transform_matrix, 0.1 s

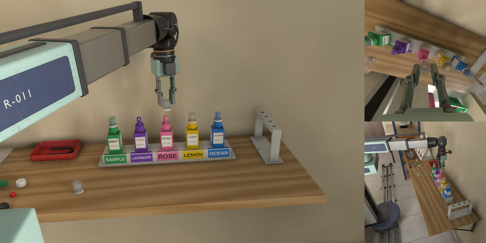R 704 -320 209, 0 -1 -100, 36 -93 0, 26. Camera -198 -315 530, 91 -5 -40, -7 -100 -3
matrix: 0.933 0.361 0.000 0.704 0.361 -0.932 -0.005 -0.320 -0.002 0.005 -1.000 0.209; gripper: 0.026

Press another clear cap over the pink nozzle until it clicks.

matrix: 0.933 0.361 -0.001 0.701 0.361 -0.933 -0.001 -0.313 -0.002 0.000 -1.000 0.197; gripper: 0.000
